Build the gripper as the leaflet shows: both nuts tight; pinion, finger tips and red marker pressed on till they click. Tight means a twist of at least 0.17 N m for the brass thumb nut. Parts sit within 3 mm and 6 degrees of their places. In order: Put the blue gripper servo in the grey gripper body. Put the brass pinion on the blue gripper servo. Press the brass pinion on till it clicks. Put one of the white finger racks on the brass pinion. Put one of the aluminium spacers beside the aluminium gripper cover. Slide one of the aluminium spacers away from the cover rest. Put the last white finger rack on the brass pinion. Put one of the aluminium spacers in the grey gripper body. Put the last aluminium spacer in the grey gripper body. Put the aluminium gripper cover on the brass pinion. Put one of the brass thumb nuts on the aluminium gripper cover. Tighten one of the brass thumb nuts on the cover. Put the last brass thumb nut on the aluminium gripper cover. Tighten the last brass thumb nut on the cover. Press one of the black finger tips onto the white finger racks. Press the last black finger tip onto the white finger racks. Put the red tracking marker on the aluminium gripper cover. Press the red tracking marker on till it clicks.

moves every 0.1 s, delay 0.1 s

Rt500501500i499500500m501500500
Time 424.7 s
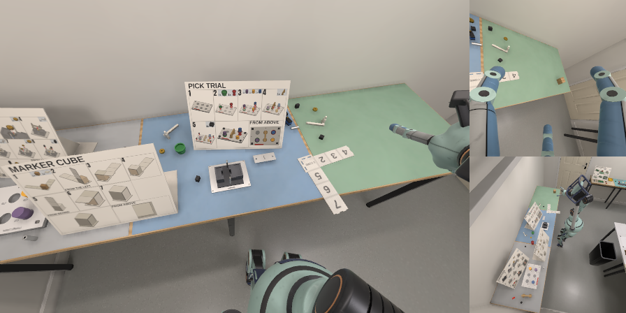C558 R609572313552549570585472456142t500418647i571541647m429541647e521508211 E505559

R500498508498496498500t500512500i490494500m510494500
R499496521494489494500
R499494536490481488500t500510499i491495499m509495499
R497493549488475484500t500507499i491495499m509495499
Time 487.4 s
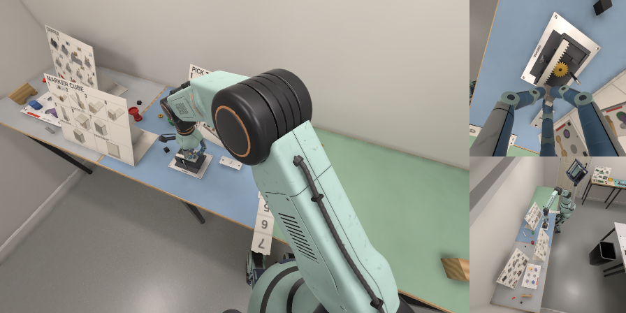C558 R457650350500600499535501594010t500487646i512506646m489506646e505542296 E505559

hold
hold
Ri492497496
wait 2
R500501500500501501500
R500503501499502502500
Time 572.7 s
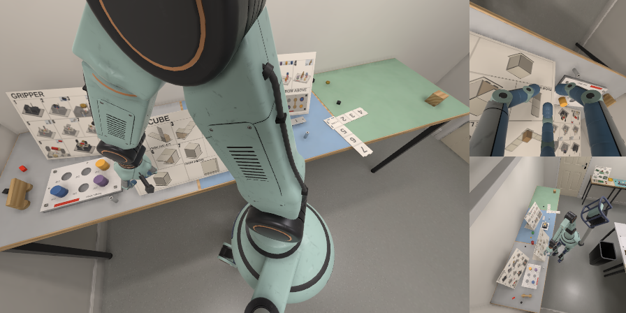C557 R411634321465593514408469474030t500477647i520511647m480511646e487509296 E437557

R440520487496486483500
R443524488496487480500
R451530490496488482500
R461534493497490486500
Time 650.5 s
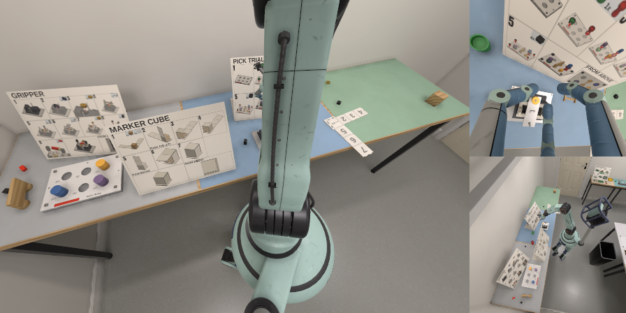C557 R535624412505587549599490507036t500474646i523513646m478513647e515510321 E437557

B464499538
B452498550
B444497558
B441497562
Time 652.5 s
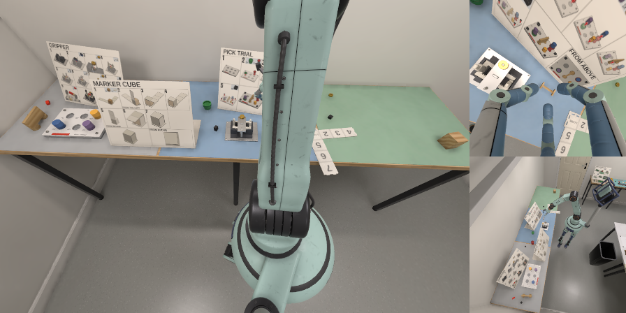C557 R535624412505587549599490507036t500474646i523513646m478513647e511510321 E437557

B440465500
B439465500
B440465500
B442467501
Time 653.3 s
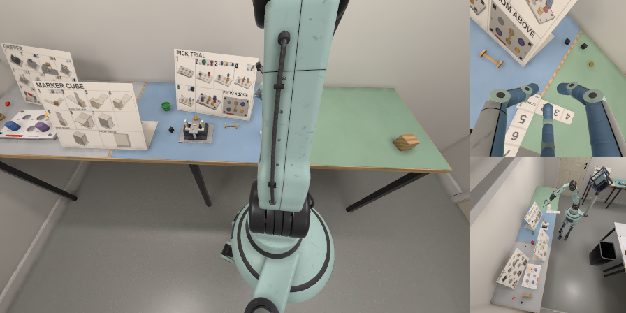C557 R534624412505587549599490507036t500474646i523513646m478513647e511510321 E437557

B465480500
B472484500
B480488500
B488493500
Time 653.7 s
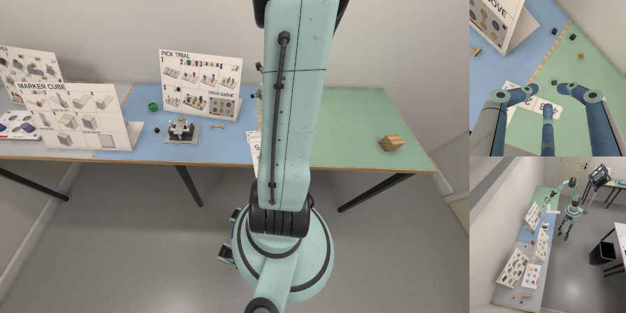C557 R534624412505587549599491507036t500474646i523513646m478513647e513510321 E437557

B495497500
B498497497
B498492492
B497486486
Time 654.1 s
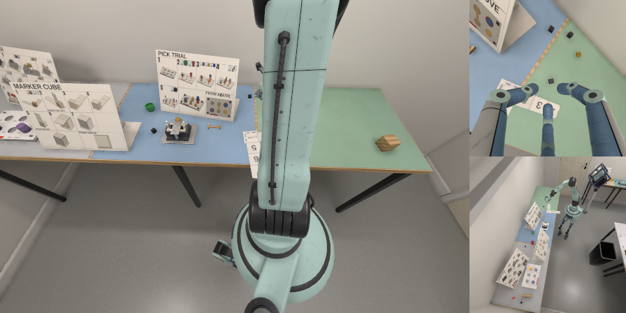C557 R535624413505587549599490507036t500474646i523513646m478513647e515510321 E437557

B495481481
B493476476
B492472472
B491469468
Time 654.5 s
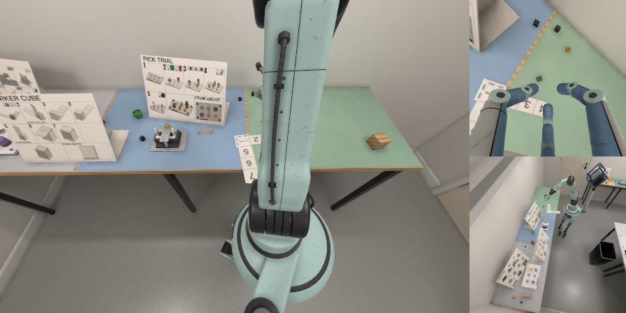C557 R535624413505587549599490507036t500474646i523513646m478513647e514510320 E437557

B490467466
B490465463
B490464462
B490465463
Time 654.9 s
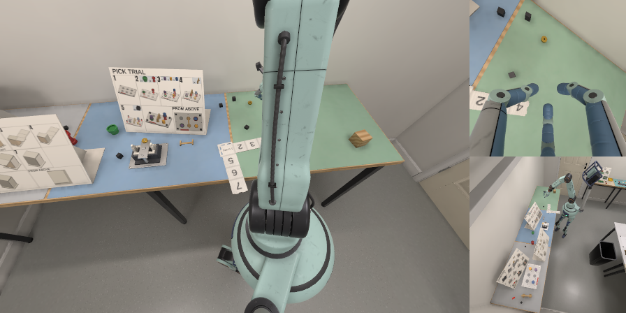C557 R534624412505587549599490507036t500474646i523513646m478513647e513510320 E437557

B490465464
B490467466
B491470468
B493473472
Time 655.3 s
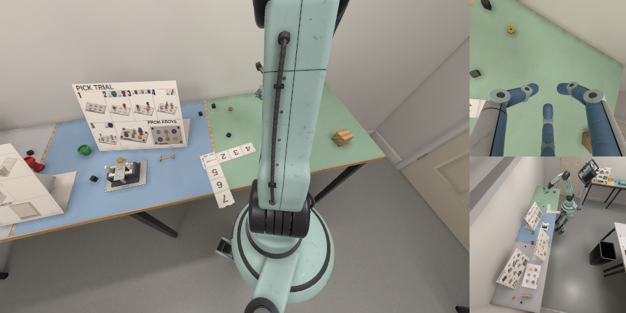C557 R534624412505587549599490507036t500474646i523513646m478513647e513510319 E437557

B494477476
B495482481
B497487487
B498493493
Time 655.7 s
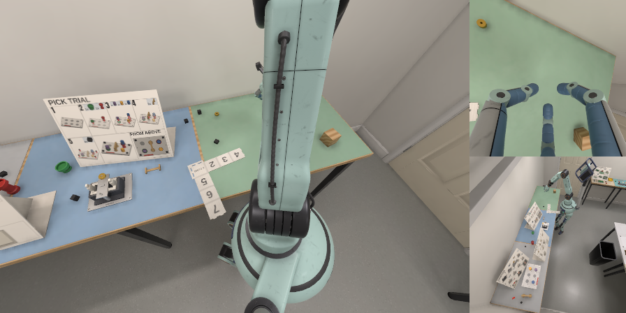C557 R534624412505587549599490507036t500474646i523513646m478513647e514510320 E437557

hold
hold
hold
hold
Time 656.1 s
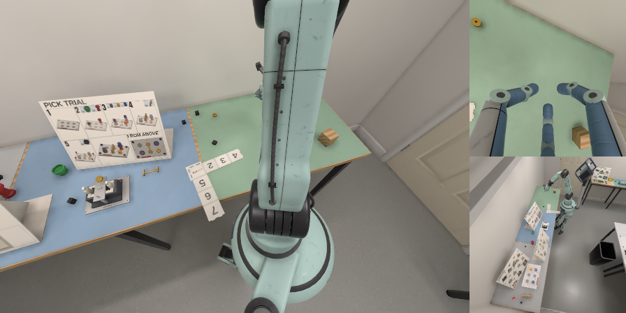C557 R535624412505587549599490507036t500474646i523513646m478513647e515510321 E437557

hold
hold
hold
R488502504500494498500
R475503508500486495500
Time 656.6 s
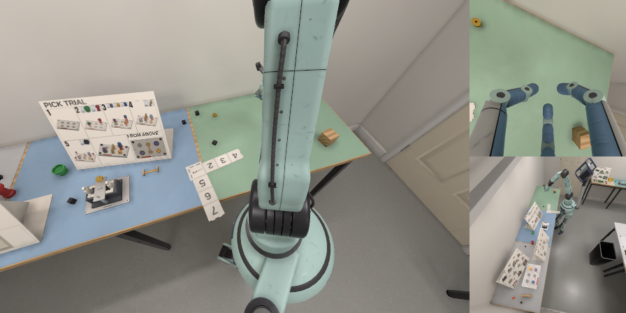C557 R534624412505587549599490507036t500474646i523513646m478513647e515510321 E437557

R463505512499475491500
R455507515499466487500
R452508516500461484500
R453508515502458482500
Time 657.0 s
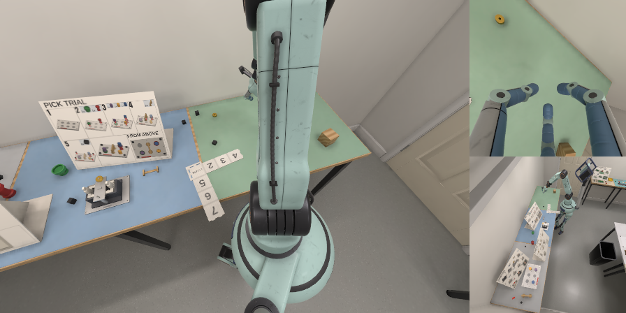C557 R520627417500587549589478540036t500474646i522513646m478513647e511512325 E437557

R456508514502457482500
R459508514502457482500
R461510514501458482500
R461512513499458482500
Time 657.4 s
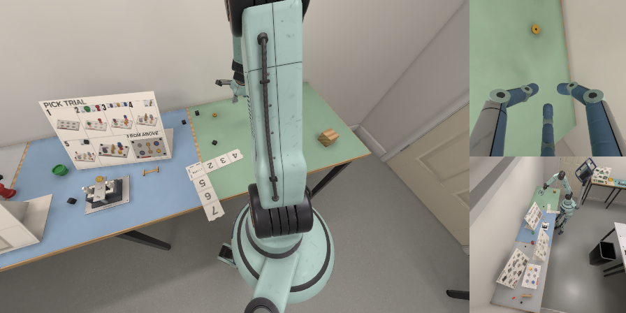C557 R501630424493587549539458582036t500474646i523513646m478513647e506516330 E437557

R464512512495460483500
R467513512492463484500
R471516511489466486500
R473519511486467487500
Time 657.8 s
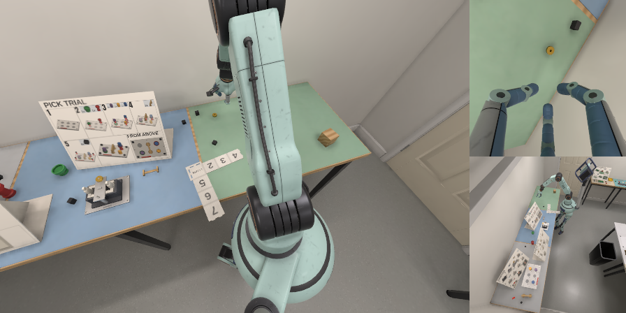C557 R485636429491592537475462589036t500474646i522513646m478513647e500523339 E437557

R475523510485467488500
R477527509485468490500
R481534507486469493500
R486540506488471495500
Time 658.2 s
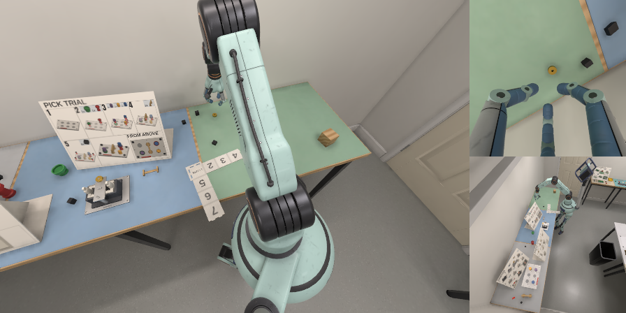C557 R474646432496599512430489570036t500474646i522513646m478513647e493539352 E437557

R492536503493480497500
R497527501498490499500
R499514500
hold
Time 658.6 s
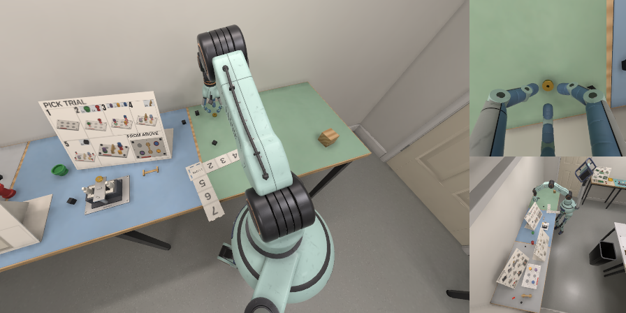C557 R470661434500600500411500546036t500474646i522513646m478513647e490554361 E437557

R500500500500500500500
hold
hold
R500507503
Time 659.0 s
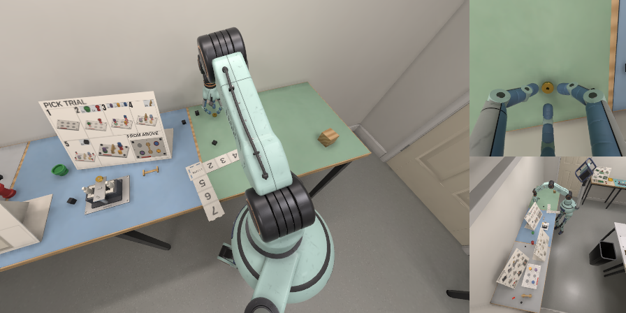C557 R470662434500600500411500545036t500474646i522513646m478513647e490555362 E437557

R500514505
R500516504
R500512502
R500512500
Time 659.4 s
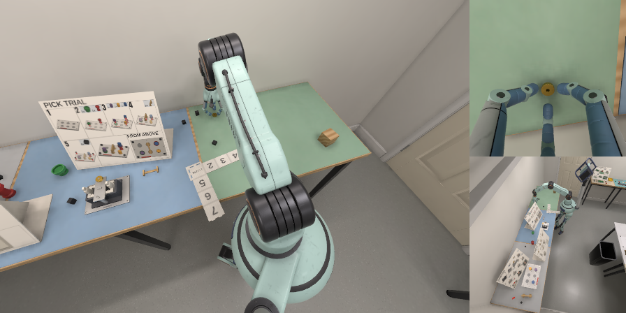C557 R470666435500600500411500546036t500474646i522513646m478513647e489559364 E437557

R500512500
R500508500
hold
R500501499
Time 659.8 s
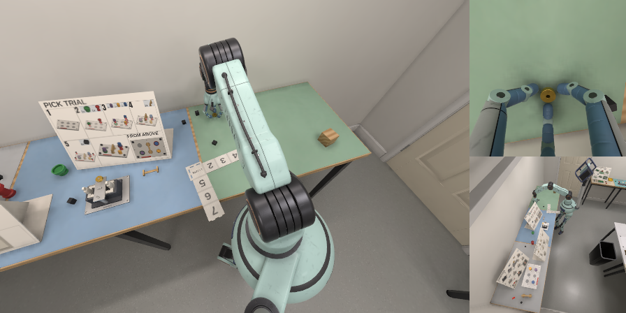C557 R470671435500600500411500546035t500474646i522513646m478513646e489562365 E437557

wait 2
R500502500m500499500
R500503500
R500503500500500500500
hold
Rm500500501
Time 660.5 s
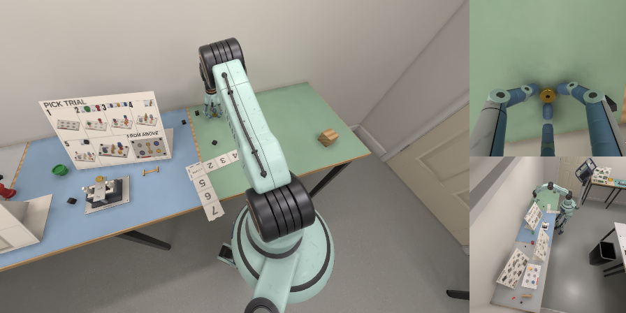C557 R470671435500600500411500545036t500474646i523513646m478513646e489562365 E437557

hold
Rt500504501i496498501m504498501
R500501500t500504500
R500501499t500505500i496498500m504497500
R500501499t500506500i495497500m505497500
Rt500501500i497498499m503498499
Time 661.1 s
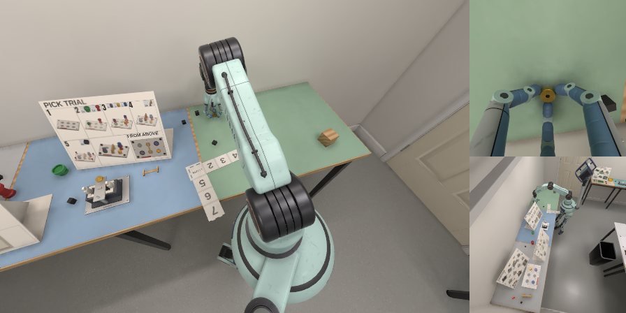C557 R470671435500600500411500546027t500479647i519511647m481511647e489561365 E437557

Rt500505498i493496497m507496497
Rt500506497i490494496m509495496
Ri491495496
hold
hold
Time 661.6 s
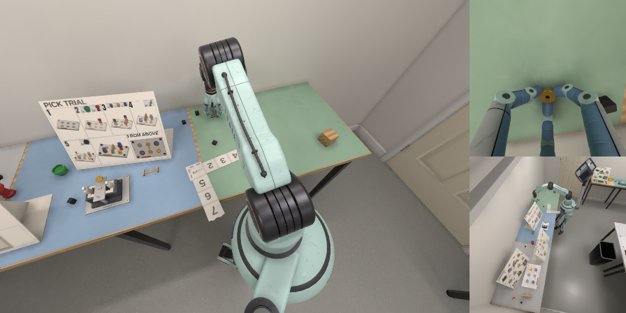C557 R470671435500600500411500546020t500481646i516509646m484509646e489561365 E437557

hold
R500486499501497500500
R498472497503494501500
R493459491509489503500
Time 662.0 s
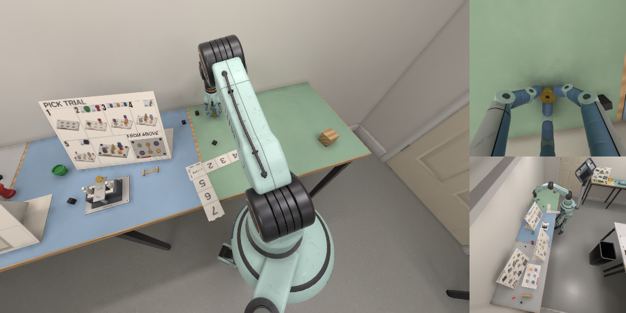C557 R470667435500600501410499543020t500481646i516509646m484509646e489560364 E437557

R488454483516484504500
R483455476521482505500
R480461472522480505500
R476465468521478504500
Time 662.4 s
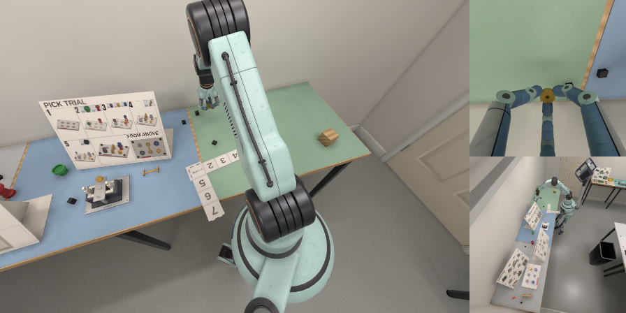C557 R463649428490596525403485518020t500481646i516509646m484509646e489537350 E437557

R472467463520475502500
R469469459515472497500
R466471456510470493500
R463475456508468491500
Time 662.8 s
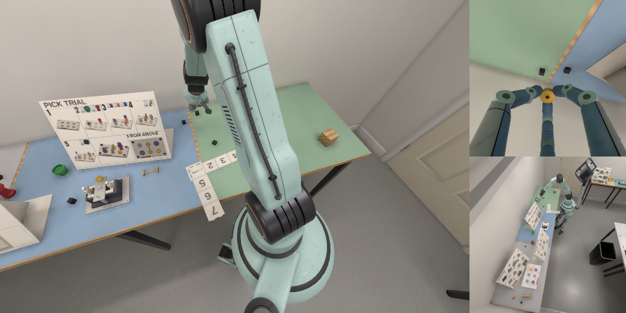C557 R451634412477587543404487476020t500481646i516509646m484509646e490520330 E437557

R462479454508466491500
R462483453508466491500
R460485452508465491500
R459488452509464490500
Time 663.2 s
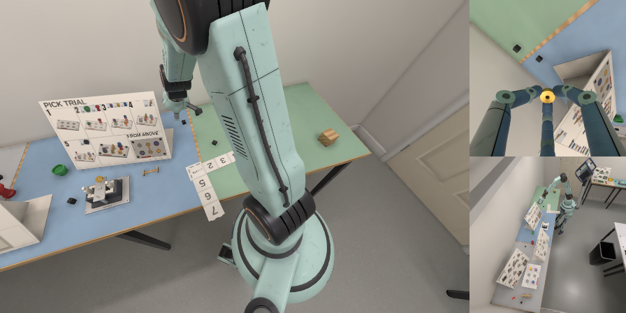C557 R434626391468586541427505432020t500481646i516509646m484509646e490513315 E437557

R459490452509464491500
R459494451509464491500
R459496450510464492500
R459499451510465493500
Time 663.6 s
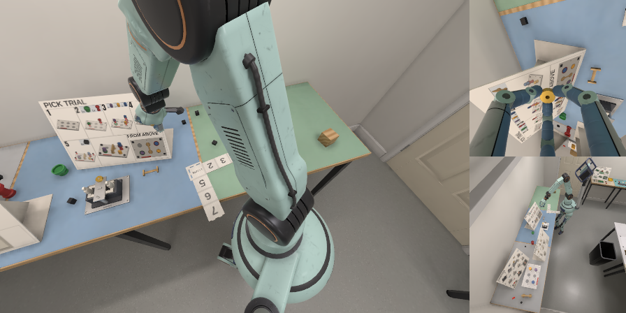C557 R417622370460585534474525407020t500481646i516509646m484509646e490511307 E437557

R459502451510466493500
R458505451510466493500
R458508450509466493500
R459512451508468493500
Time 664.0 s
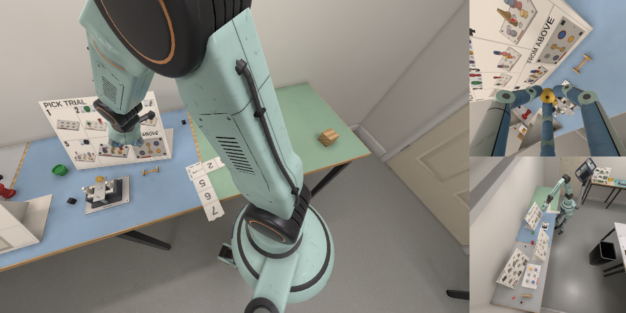C557 R399623349454585525526540412020t500481646i516509646m484509646e485511303 E437557

R459514453506470491500
R462516457502473486500
R465518461498476480500
R468520465496479476500
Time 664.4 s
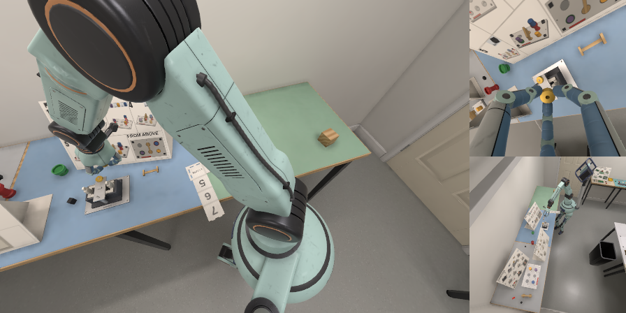C557 R383629329463592513566536435020t500481646i516509646m484509646e473517301 E437557

R471523468496482476500
R473529471496483479500
R477535474496484483500
R486534484498488490500
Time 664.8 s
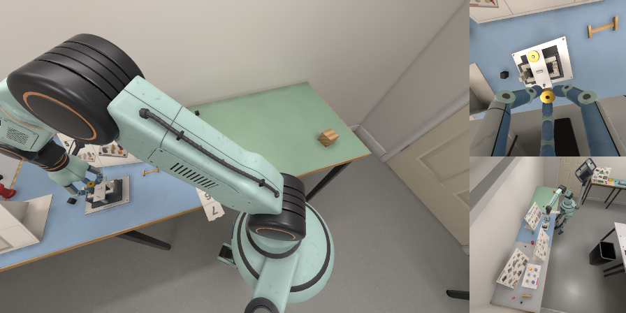C557 R371641315493600501589506455020t500481646i516509646m484509646e452534300 E437557

R494528493499494496500
R499515499
hold
hold
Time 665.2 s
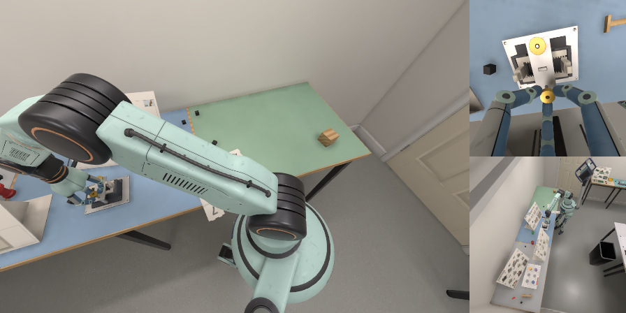C557 R369650312500600499593500463020t500481646i516509646m484509646e443546300 E437557

hold
hold
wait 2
R499501499501499500500
R498503499
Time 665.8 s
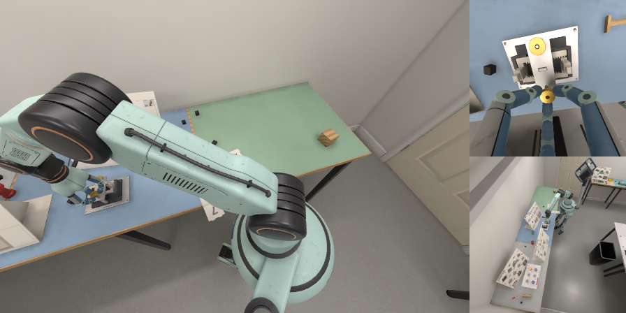C557 R369650312500600500593500463020t500481646i516509646m484509646e443546300 E437557

R499504499
R500504500
R500504500
R500505500
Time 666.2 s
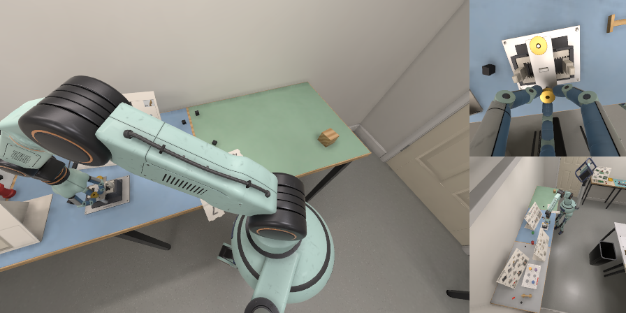C557 R368652312500600500593500463020t500481646i516509646m484509646e443547299 E437557

R500506500
R500507500
R500505500
hold
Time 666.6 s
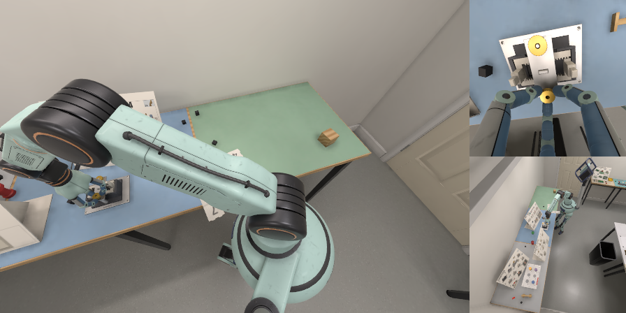C557 R368655312500600500593500463020t500481646i516509646m484509646e442548300 E437557

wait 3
R499500501
hold
hold
R499500500500525500500i493494496m508495496
R499500500501550500500
R499500500501559500500
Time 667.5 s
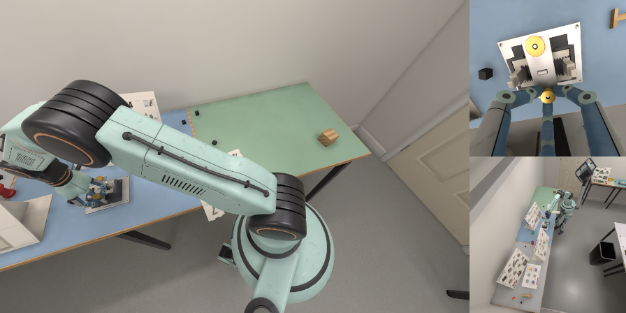C557 R368655312500600500587500450020t500482646i516509646m484509646e441548300 E437557

R500500501500561500500
R500500501500561501500
R500500501500561500500i491497496m506494496
R500500500500561500500
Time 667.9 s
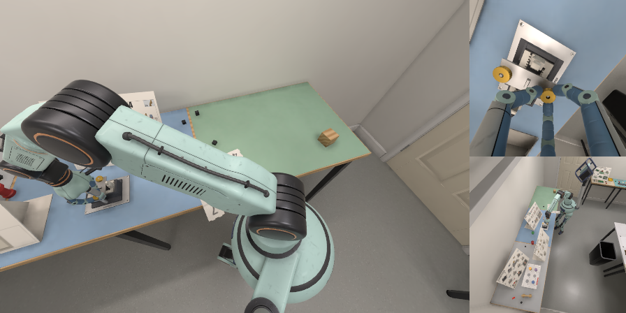C557 R368655312500600501516501401020t500482646i517508646m485509646e442548300 E437557

R499500500500561500500
R499500500500559500500
R500500501500559500500
R500500501500560500500
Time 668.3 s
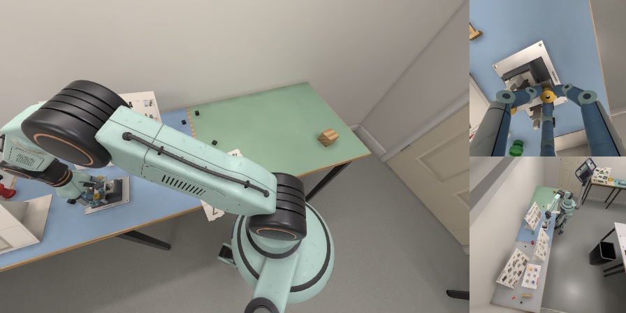C557 R368655312500600500433500426020t500481646i516508646m485508646e441548300 E437557

R500500500500561500500
R500500500501560500500
R500500500501559500500
R499500500500560500500
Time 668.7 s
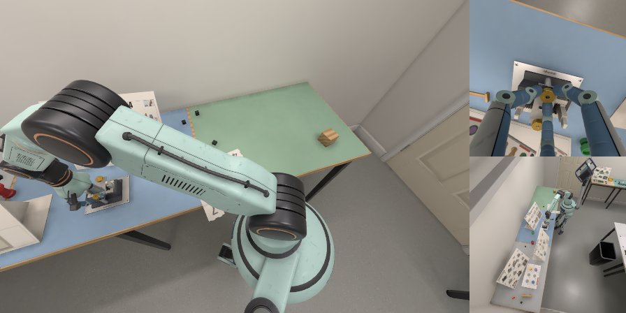C557 R368655312500600501400500506020t500481646i516508646m484508646e441548299 E437557

R499500500500560501500
R500500500500560501500m507496497
R500500500500560500500
R500500500500561500500
